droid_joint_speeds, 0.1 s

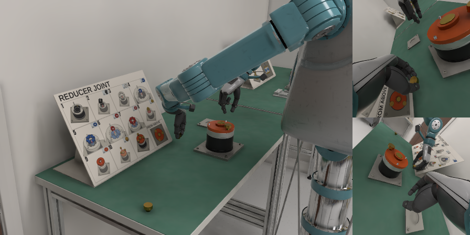R joints 92 14 -145 71 7 19 84, 491 -80 104, 0 0 -100, 26 97 0, 10, tips 16 29 124, 15 65 126, 7 43 74. L joints 50 30 -69 60 85 -41 -43, 527 165 55, 0 0 -100, -54 84 0, 17, tips 15 -30 124, 24 -62 125, 6 -62 125. Torso joints 469. Base. Camera -364 1022 589, 68 -64 -36, -68 -73 3

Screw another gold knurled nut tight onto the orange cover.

[0.00, 0.00, 0.00, 0.00, 0.00, 0.00, 0.00, 0.89, 0.000, 0.000, 0.000, 0.000, 0.000, 0.000, 0.000, 0.000, 0.000, 0.03, 0.09, -0.02, 0.19, -0.08, -0.03, 0.18, 0.98, 0.000, 0.000, 0.000, 0.000, 0.000, 0.000, 0.000, 0.000, 0.000, 0.000, 0.000, 0.000, 0.00]
